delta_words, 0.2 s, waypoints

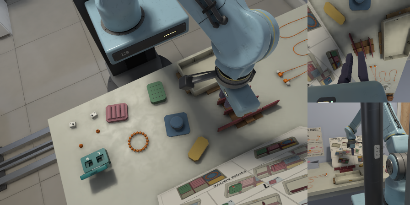R 99 496 253, -3 100 -1, -33 0 94, 14. Base. Camera 1419, -12 89 44, 99 13 0

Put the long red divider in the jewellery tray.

R right 50 down 21 near 1 tipaway 1 ccw 3 tipright 1
